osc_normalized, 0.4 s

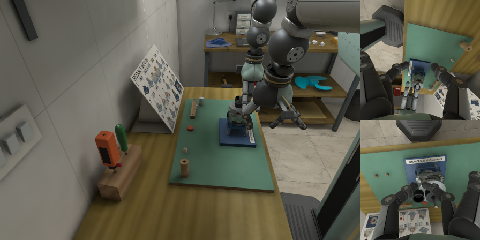R 404 -30 1009, 2 4 -100, -7 100 4, 9, tips 0 -15 145, 23 98 133, 0 12 147, -23 100 132. L 383 235 1079, 4 -17 -98, 98 21 0, 46, tips 0 33 145, 23 -102 130, 0 -31 146, -23 -102 130. Base. Camera 489 771 1459, 19 -79 -58, -98 -20 -4

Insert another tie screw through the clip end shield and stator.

[-0.001, 0.003, 0.021, 0.000, 0.000, 0.000, 0.79, 0.000, 0.000, 0.000, 0.000, 0.022, -0.016, 0.000, 0.010, 0.000, 0.000, 0.012, -0.013, 0.000, 0.000, 0.000, 0.000, 0.000, 0.000, 0.27, 0.000, 0.000, 0.000, 0.000, 0.000, 0.000, 0.000, 0.000, 0.000, 0.000, 0.000, 0.000, 0.000, 0.000, 0.000]
